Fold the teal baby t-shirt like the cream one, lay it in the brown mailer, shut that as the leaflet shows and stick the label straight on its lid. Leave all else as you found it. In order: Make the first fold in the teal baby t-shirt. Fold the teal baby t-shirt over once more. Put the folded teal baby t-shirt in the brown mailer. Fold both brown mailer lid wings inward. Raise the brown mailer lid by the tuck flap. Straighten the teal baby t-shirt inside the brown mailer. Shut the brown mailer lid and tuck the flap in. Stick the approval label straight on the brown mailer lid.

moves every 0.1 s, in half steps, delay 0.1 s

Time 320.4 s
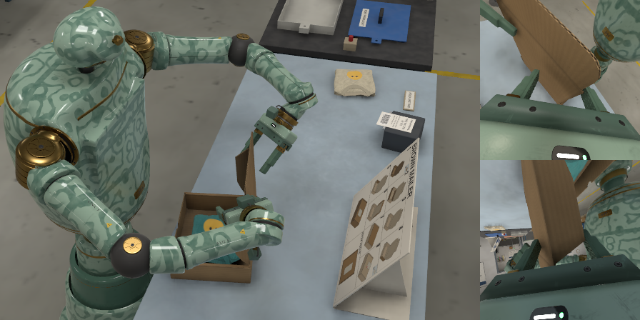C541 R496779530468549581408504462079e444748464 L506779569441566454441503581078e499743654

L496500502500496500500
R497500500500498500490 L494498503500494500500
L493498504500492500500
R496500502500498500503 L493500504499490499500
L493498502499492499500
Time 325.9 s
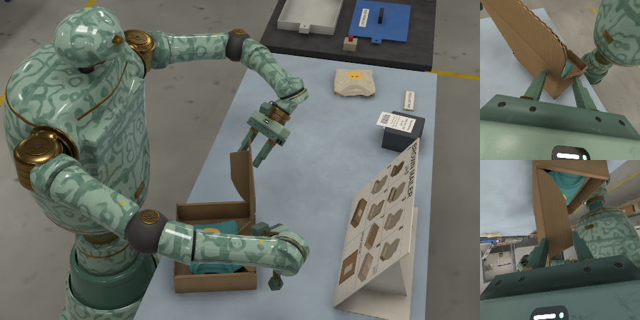C541 R504781506462557573413504452046e454738473 L503779573444566450436503577053e496743661

R513500509
R510500512
R506500514
R503500514
R502500513
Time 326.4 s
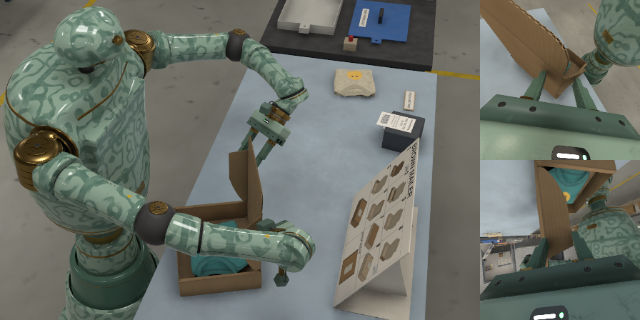C541 R506781509462557573413504452046e456738477 L503779573444566450436503577053e496743662

R499498513
R498498514
R496498513
R499498513
R499500513 L500498497
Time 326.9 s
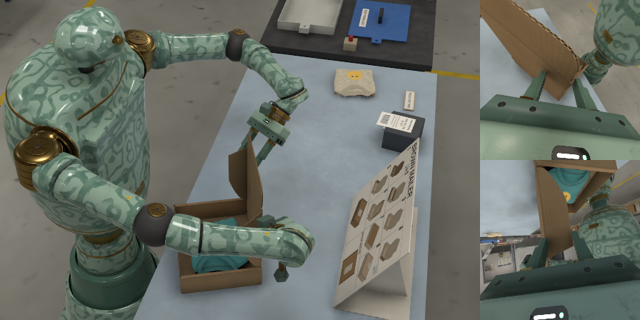C541 R507780512462557573412504452046e456738477 L503779573444566451436503577053e496743662

R498500514 L500500494
R496498516 L498500493
R496498516 L498498493
R498498517 L500498492499498499500
R498500520
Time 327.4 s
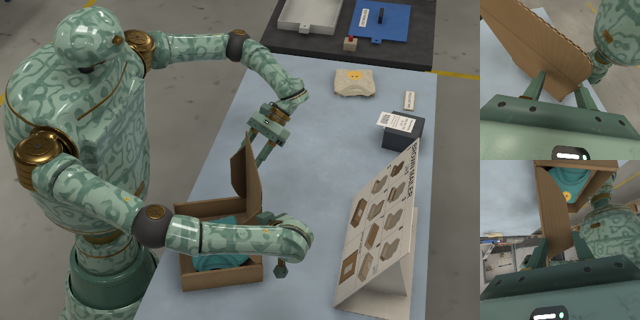C541 R507780514463557573412503453047e455739476 L503779572444567451436503577056e497743661

R495500523 L500498489499498499507
R492500526 L500498489
R494498527
R494498530
R493500531
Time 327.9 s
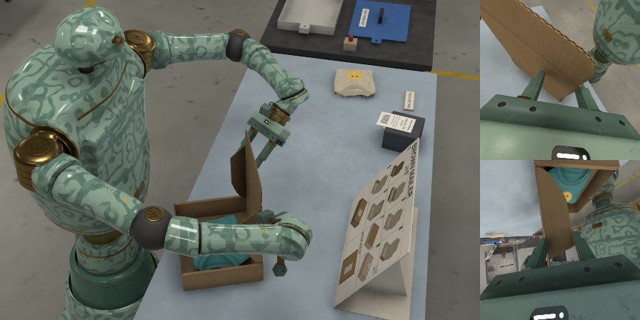C541 R507780515464558573411503454049e455739475 L503779573444567452437502578058e497743661

R492500529504494501507
R492500529
hold
hold
R491500527
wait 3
R492500523504494501500 L499498483494496500506
R494500519503496500500 L500498486
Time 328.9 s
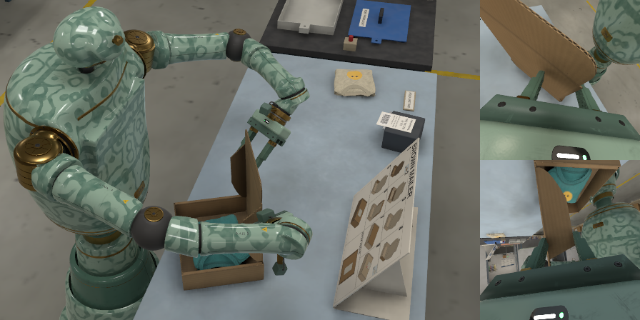C541 R507780516464558573411503454049e455739475 L503779573444568452437502578059e497743661

R496500513 L500498489497496500500
R496500507501498501500 L498498493499496499508
R497498503500500500500 L498500496499498499500
R499498501 L497500500500500500500
hold
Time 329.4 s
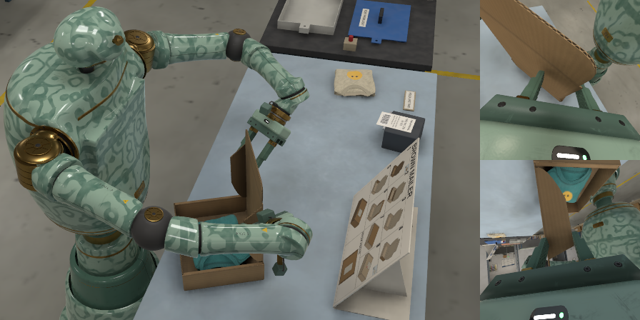C541 R507780516465558574411503455046e455739474 L503779573444567452437502577059e497743661

R499500501500500500510 L500500500499500499510
hold
R497500500500500500493 L499498499500500500493
L499498499
L499498499500498500496
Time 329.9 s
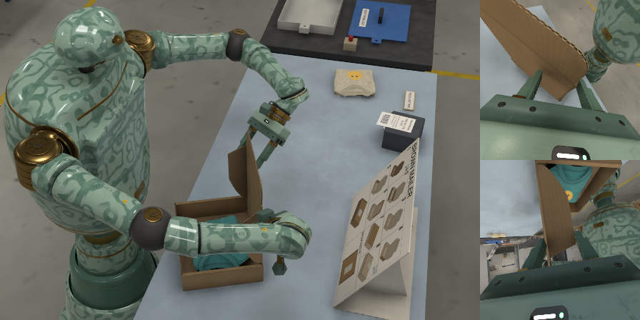C541 R507780516465558574411503455056e454739474 L503779573443567453437502578062e497743661

hold
hold
hold
L500500500499498501496
L500500500497494503493
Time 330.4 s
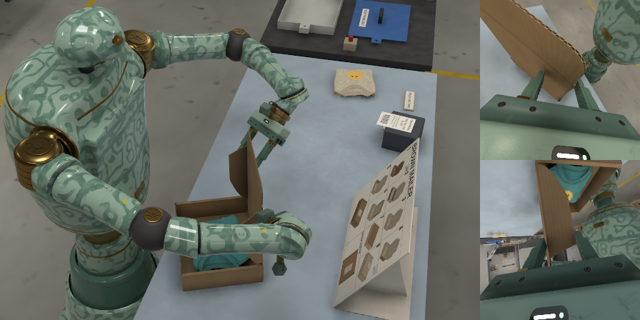C541 R507780516465558574411503455056e454739474 L503779573444567452437502577056e496743661

L499500501495488506500
L499500501493482507496
L497500503492478509500
L497500503490478510496
L499500501490478510500
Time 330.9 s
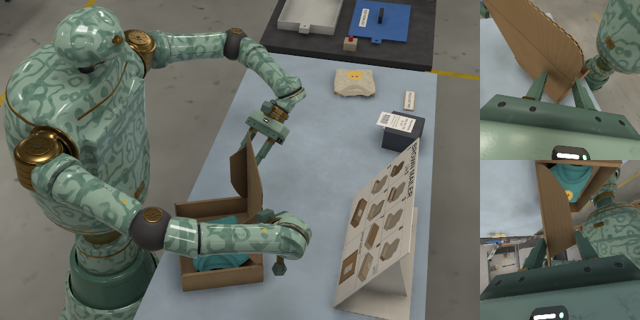C541 R507780515465558574411503455056e454739474 L502780574447561441426502568046e492745668

L499500501492478509496
L499498501493478507500
L500498500492478506495
L500500500492478503500
L500500500492480503496
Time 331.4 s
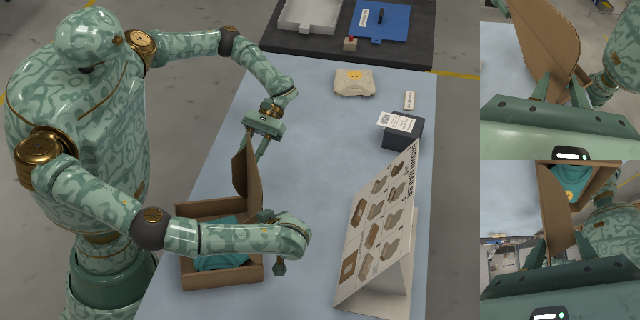C541 R507780515465558574411503455056e454739474 L502780574457552427414501552038e487747676

R499500501 L500500500492480503500
L501498499493478504496
L501500499493478504500
L500500497492478503495
L500500497490478502500
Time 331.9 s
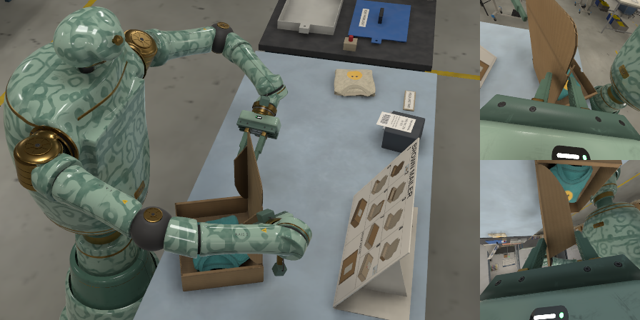C541 R507780515465558574411503455056e454739474 L503780574470546416406501534027e481748682

L503500497490478502497
L503500497490478502500
L503500497489478503493
L503500497490480502496
L501500499492482500491
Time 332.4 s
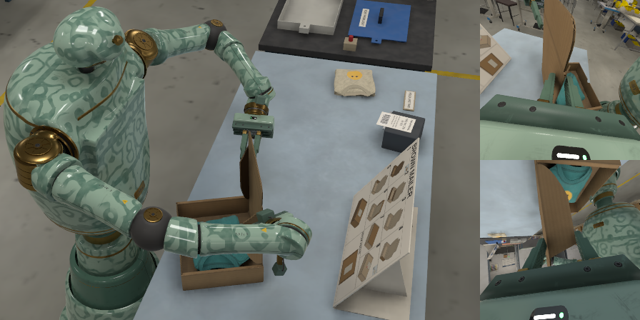C541 R507780515465558574411503455056e454739474 L503780574487537408401501515019e476749687

L501500499494482500500
L501500499496484502494
L501500499496486502506
L501498499496488499500
L500498497497490500496
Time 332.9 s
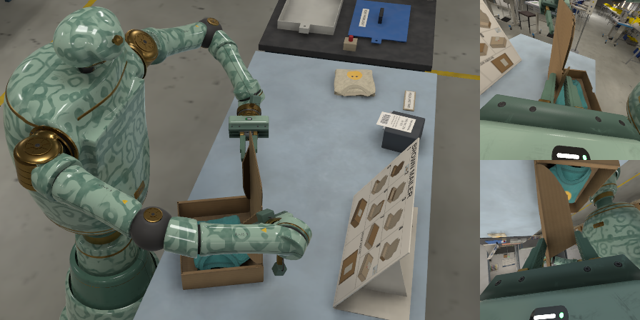C541 R507780515465558574411503455056e454739474 L504780574500532405400501500018e473748690

L499500499497494500500
L499500499
hold
hold
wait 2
L501500499501498501496
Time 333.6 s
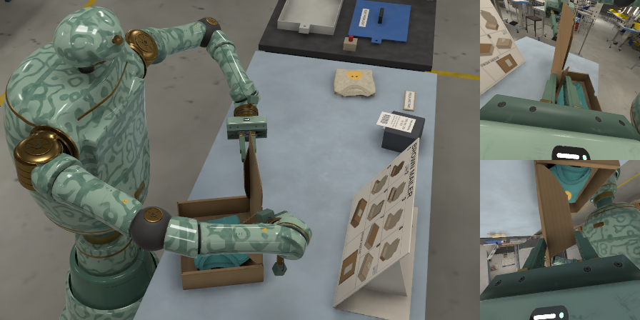C541 R507780516465558574411503455056e454739474 L504780573504530405400501496015e472748690

L501500499501496501492
L501500499500494500496
L503500500500492500497
L503500500501492501500
L503500500501494501497
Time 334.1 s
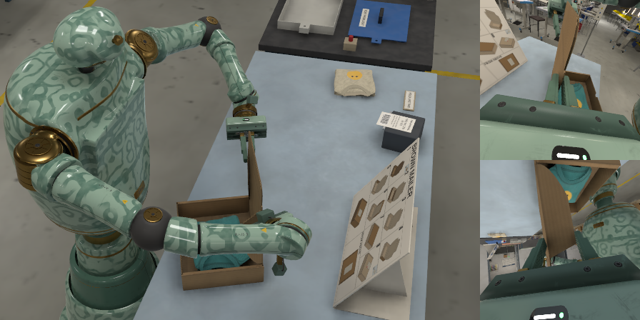C541 R507780516465558574411503455056e454739474 L505780573509531405400501491008e473747690

hold
L500500500
hold
R499500501500498500514 L500500500500500500497
hold
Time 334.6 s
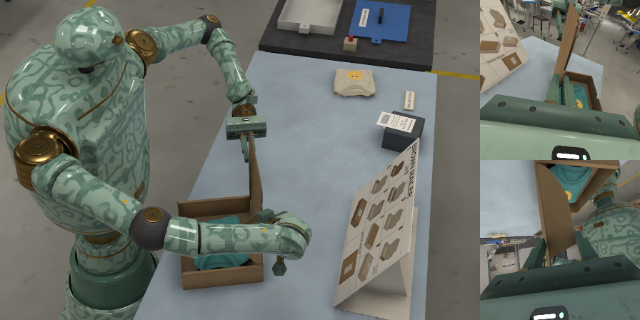C541 R507780516465558574411503455058e455739475 L505780573510531406401500489006e473746690

hold
hold
R501496496
R505490489
R508484483
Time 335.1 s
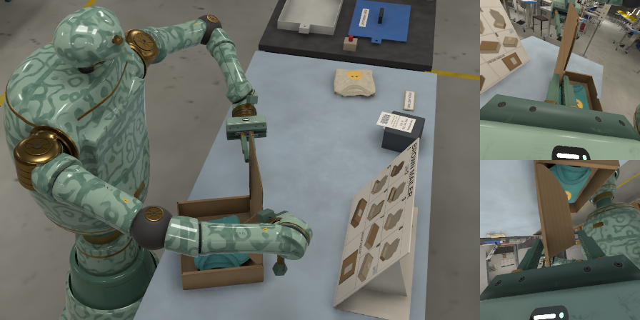C541 R507780515464558573411503454070e455738476 L505780573510531406401501489006e473746690

R511480477
R506482479500502500497 L500500500
R499488483500502500497 L501500499
R494492483500504500500 L504500496500504500500
R494492483500504500500 L507500493500506500500
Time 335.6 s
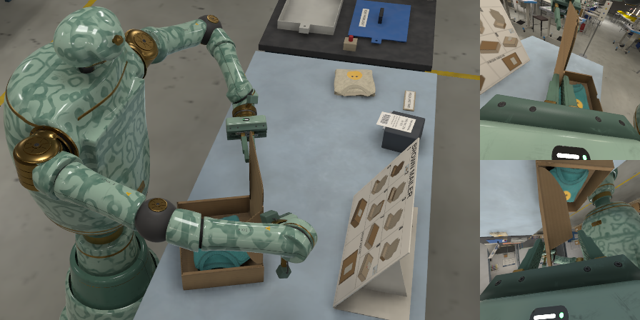C541 R509776510465558574411503455067e456736476 L505780573510531406401500490006e473747690

R494492486500506500497 L511500491500508500500
R494494486500508500500 L512500490500510500500
R494496486500510500500 L511500488500512500500
R494496486500510500500 L512500487500512500500
R492498485503512500496 L512500487500510500500
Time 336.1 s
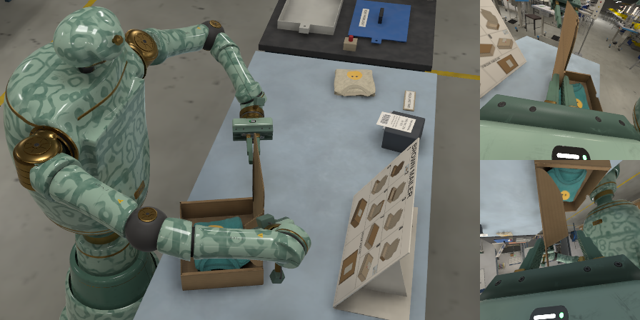C541 R507775506471558576408503462064e451736469 L508780571501531405400500499006e476751686

R490500485507514501500 L512500487501510499500
R488504483509516503500 L511500488501510499500
R487504482511520502500 L511500488500510500500
R485508483513524501496 L511500488500510500500
R483510484514526502500 L509500487500512500500
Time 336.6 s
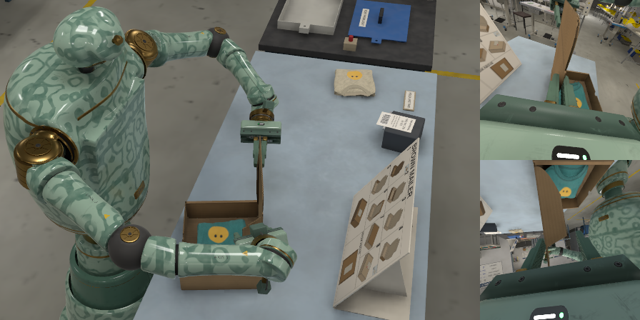C541 R504775502482552584403504477056e441741458 L511780568491531405400500509006e480754680

R481512482517526502500 L511500486500512500500
R481512482517528502500 L511500486500512500500
R483512484516528504496 L508500486499510499500
R484510485514526502500 L508500486500510497500
R485510486514524502500 L508498488501510499500
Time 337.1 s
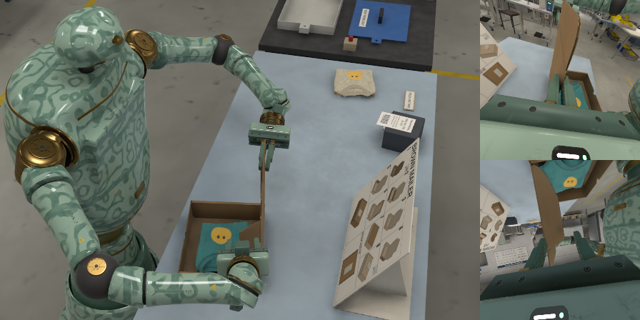C541 R500779498504539592400503503052e425750449 L514780564482531407402500519006e485756674

R487510488513520501500 L507500490500510500500
R490508490510516501496 L505500491
R493504496507510501500 L504500496500504500500
R496502499504506501500
R499502499
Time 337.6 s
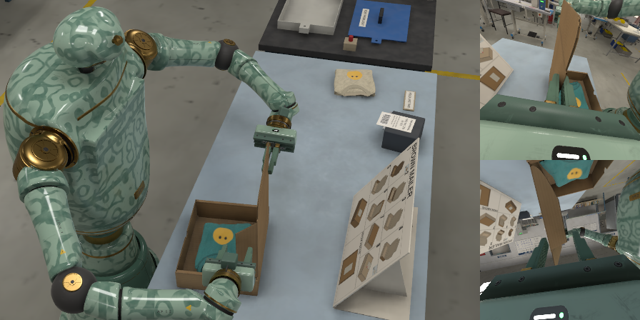C541 R497781495517531594402501518048e416754446 L516780562476531408403500526006e487757670

L499500499
hold
hold
R503500503499498499500
R507500504500496500500
R514500505500494500500
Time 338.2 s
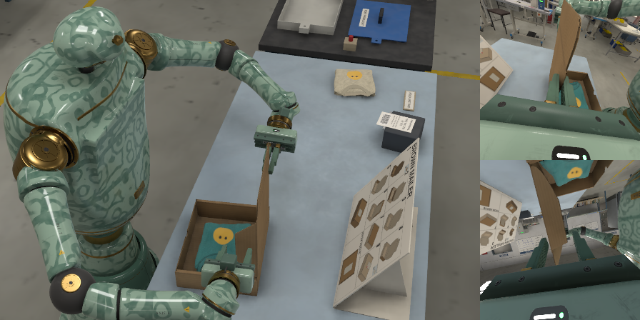C541 R498781495517531594402501517048e418754447 L516780562476531408403500526006e487757670

R519500509500494500500
R522500512500494500500
R523500513500494500503
R519500515499494501500
R515500517499496501500
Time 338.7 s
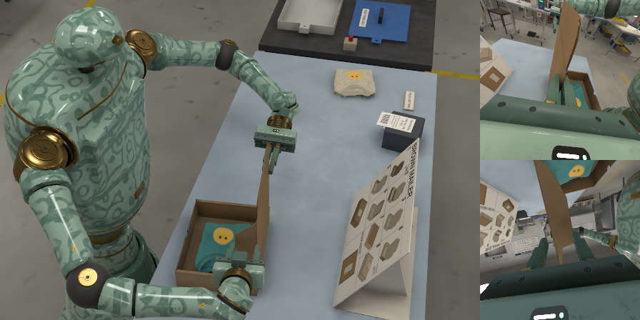C541 R503782498511531594401501512048e426754451 L516780562476531408403500526006e487757670

R509500517
R506500520500500500503
R503500520
R503500520
R501498520
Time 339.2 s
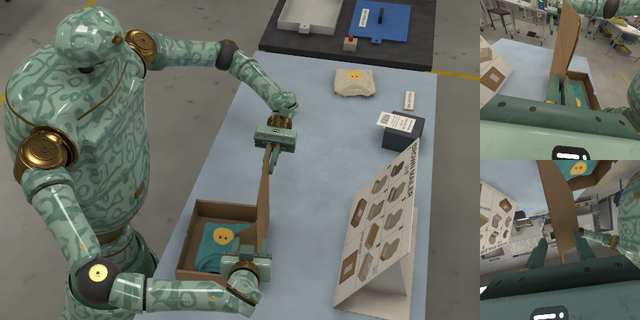C541 R505782503510531594401500510051e429754453 L516780562476531408403500526006e487757670

R499498521
R499498521
R501500520500500500497
R501500523
R502498524
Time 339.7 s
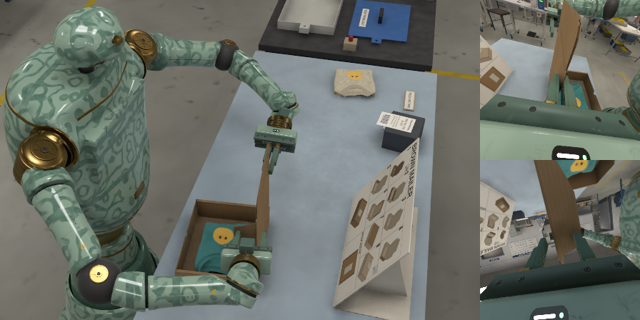C541 R506782508510531594401500510048e429755453 L516780562475531408403500526006e487757670

R504498525
R505500524500500497493
R505500518
R505498513500500500495
R503498511
